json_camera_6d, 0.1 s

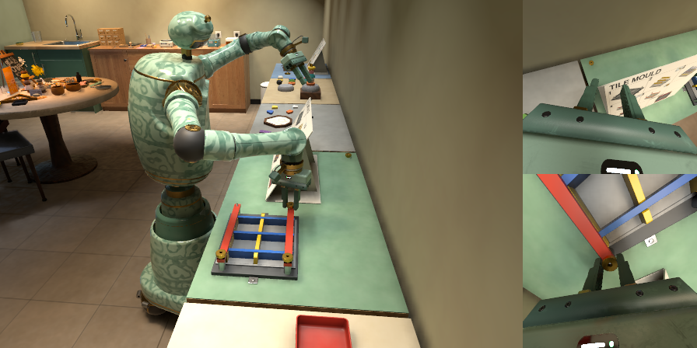R 91 95 1116, 2 89 45, -91 -18 38, 25. L 184 -384 1468, 53 85 1, -59 37 -72, 40. Base. Camera 652, -2 -89 -45
{"right": {"position": [0.091, 0.095, 1.116], "rotation": [-0.422, 0.411, -0.808, -0.906, -0.176, 0.384], "gripper": 0.025}, "left": {"position": [0.184, -0.384, 1.468], "rotation": [0.612, -0.373, -0.697, -0.590, 0.371, -0.717], "gripper": 0.040}, "base": [0.000, 0.000, 0.000]}

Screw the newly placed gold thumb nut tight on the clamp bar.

{"right": {"position": [0.092, 0.095, 1.116], "rotation": [-0.777, 0.299, -0.555, -0.630, -0.340, 0.699], "gripper": 0.018}, "left": {"position": [0.184, -0.384, 1.468], "rotation": [0.613, -0.373, -0.697, -0.591, 0.370, -0.717], "gripper": 0.040}, "base": [0.000, 0.000, 0.000]}
